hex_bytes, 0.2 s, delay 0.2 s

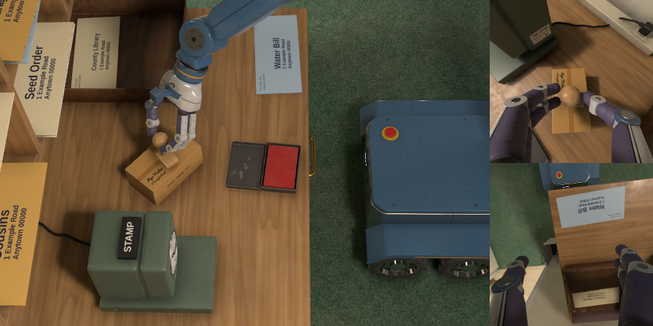R -56 1233 1263, 1 100 -1, -9 -1 -100, 126, tips 0 -75 146, 12 74 147, -12 74 147. L -207 1311 877, -41 83 -38, -68 0 73, 31, tips 0 25 145, 12 -24 146, -12 -23 146. Camera 1435, -3 85 53, 100 3 0

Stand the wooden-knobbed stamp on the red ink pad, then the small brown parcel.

80080080080080080000080080080080080080080080080080A8067C0800800800A8A800800800800800800800800800
